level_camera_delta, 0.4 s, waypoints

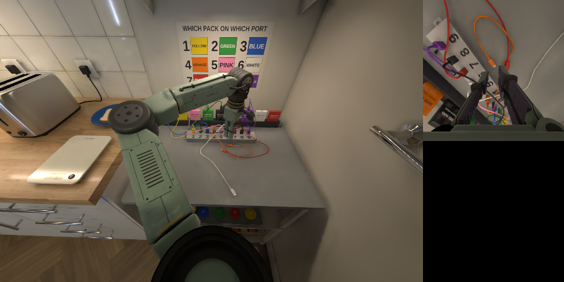R 88 437 498, -4 100 1, -56 -2 -83, 20. Base. Head 1 45. Camera 528, 0 70 71, 100 0 0

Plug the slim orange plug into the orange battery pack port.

R497522500503435500500 B500500500 E499500
